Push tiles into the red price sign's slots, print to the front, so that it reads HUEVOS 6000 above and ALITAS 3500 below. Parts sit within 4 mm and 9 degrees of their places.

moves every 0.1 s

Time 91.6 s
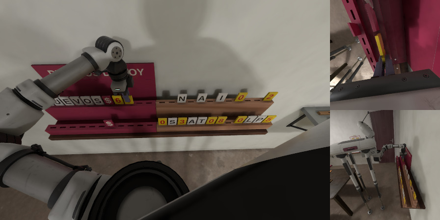C551 R459609348500600500499500600005e409561273 E477552

hold
R500500500500500500500
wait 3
R500500500500500500511
hold
hold
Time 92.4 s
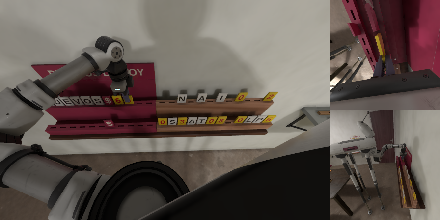C551 R459609348500600500499500600014e409561273 E477552

hold
R500498500500500500510
R500491500
R502483500
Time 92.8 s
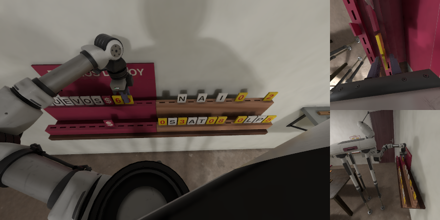C551 R459606348500600500498500600026e409561273 E477552

R509475500
R519473500
R532480501
R543489502
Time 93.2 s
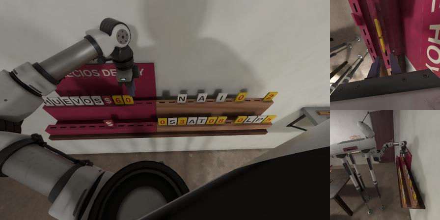C551 R470597348500600500498500600026e412554278 E477552

R551496502
R554499502
R555500501
R555500501
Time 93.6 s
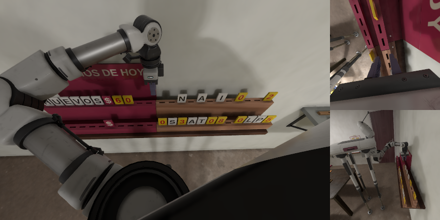C551 R493596349500600500498500600026e420550291 E477552

R555501502
R555501502
R555500502
R554500502
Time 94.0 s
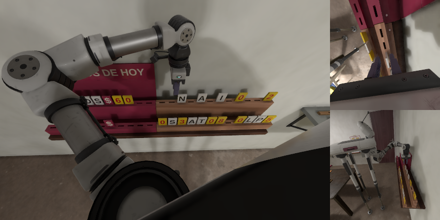C551 R517596349500600500498500600026e434545306 E477552

R554500502
R555500502e540506534
R555500501e543513535
R555500502e545507529
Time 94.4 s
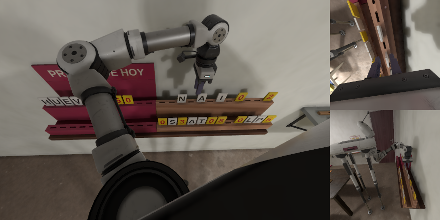C551 R540596349500600500498500600026e452546321 E477552

R554500502500500500500e547500523
R555500501
R555500501
R555500502
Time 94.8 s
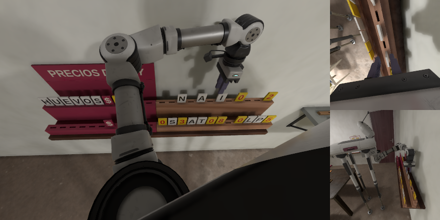C551 R564596350500600500498500600026e473546329 E477552

R554500502
R553502502
R547507502
R538514501
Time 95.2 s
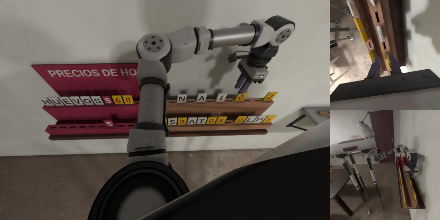C551 R586598350500600500498500600026e495547332 E477552

R525521501
R514524501
R505522501
R501516500
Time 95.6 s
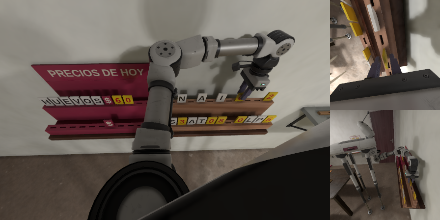C551 R591607351500600500498500600026e502552333 E477552

R499508500
hold
R500500500
hold
R500500500500500500474
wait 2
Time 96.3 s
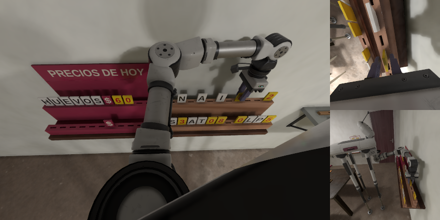C551 R591609351500600500498500600026e501553334 E477552

hold
hold
hold
hold
hold
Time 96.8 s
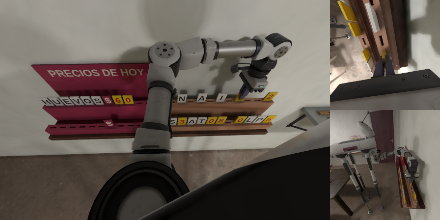C551 R591609351500600500498500600005e501553334 E477552

R500498500
R500492500
R500483500
R500473500
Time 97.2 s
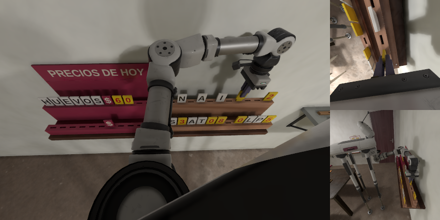C551 R591604351500600500498500600005e502551333 E477552

R497465500
R489462499
R479465499
R466475499
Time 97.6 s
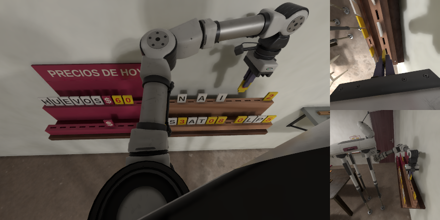C551 R585588350500600501498500600005e498544331 E477552

R454484499
R448493498
R446498498
R446500498
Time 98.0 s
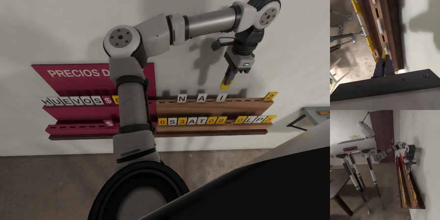C551 R562586350501600501498499600005e478541328 E477552

R446500498
R446500498
R446500499
R446500499
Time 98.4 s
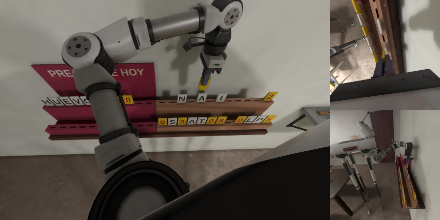C551 R539586350500600500498500600005e456543322 E477552

R446501498
R446501498
R447500498
R447500498
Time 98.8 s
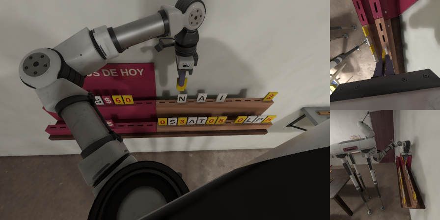C551 R516586349500600500498500600005e438546311 E477552

R446500499
R446500499
R446501498500500500500e471502463
R447504498e474497460
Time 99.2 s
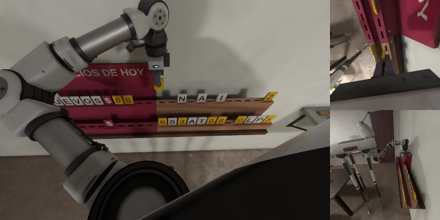C551 R492586349501600500498500600005e424549296 E477552

R448508498e477504464
R452516499
R459524499e484509472
R473529499e490501477
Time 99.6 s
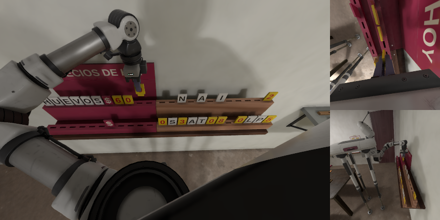C551 R473594348500600499498501600005e415553282 E477552

R485529499e493503486
R494524500
R498517501
R500509500
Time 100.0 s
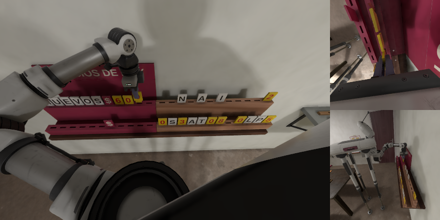C551 R470604348500600500499500600005e413555279 E477552

hold
hold
hold
R500500501
R500502501
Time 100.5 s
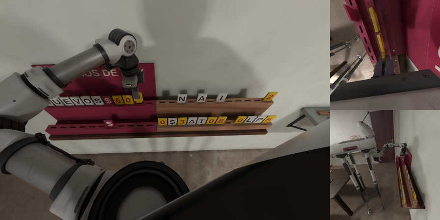C551 R471604348500600500499500600005e412555279 E477552

R500505501
R500508500
R500510500
R500511500
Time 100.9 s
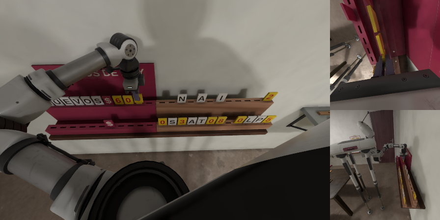C551 R470607348500600500499500600005e412557279 E477552

R500511500
R500511500
R500508500
hold
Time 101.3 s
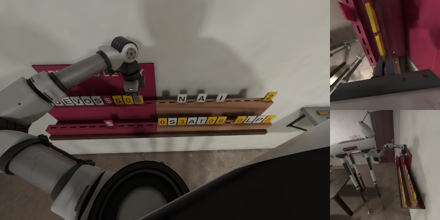C551 R470609349500600500499500600005e412558280 E477552

hold
R500501501500500500500
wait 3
R500500500500500500500
hold
hold
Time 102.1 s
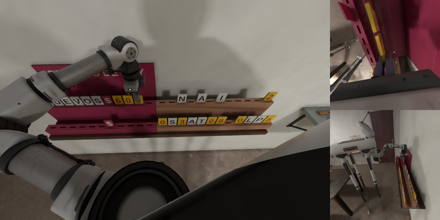C551 R471609348500600500499500600005e412558279 E477552

hold
R500500500500500500511
hold
hold
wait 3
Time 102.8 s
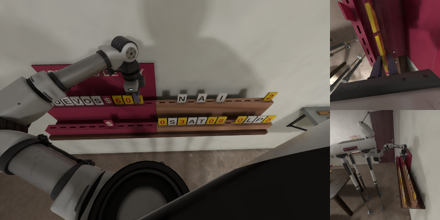C551 R471609348500600500499500600016e412558279 E477552

R500498500500500500510
R500492500
R501484499
R506478496
